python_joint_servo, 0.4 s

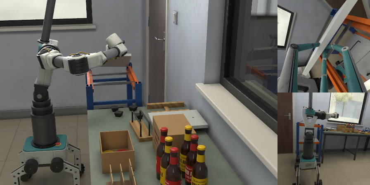R joints 119 63 -99 116 -38 51 -54, 480 2 998, -6 84 -55, -1 -55 -84, 8, tips 0 -20 198, 3 4 199, -3 4 199. Torso joints 172. Base. Camera 390 -2432 1620, 11 93 -34, 99 -12 -1
arm.servo_j([2.081, 1.095, -1.734, 2.031, -0.658, 0.892, -0.943])
arm.gripper.move(0.008)
arm.move_thumb(0.000, -0.020, 0.198)
arm.move_index(0.003, 0.004, 0.199)
arm.move_middle(-0.003, 0.004, 0.199)
torso.move(0.172)
base.move(0.000, 0.000, 0.000)

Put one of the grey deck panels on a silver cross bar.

arm.servo_j([2.053, 1.096, -1.734, 2.026, -0.657, 0.881, -0.970])
arm.gripper.move(0.069)
arm.move_thumb(0.000, 0.020, 0.180)
arm.move_index(-0.045, -0.026, 0.163)
arm.move_middle(0.045, -0.026, 0.164)
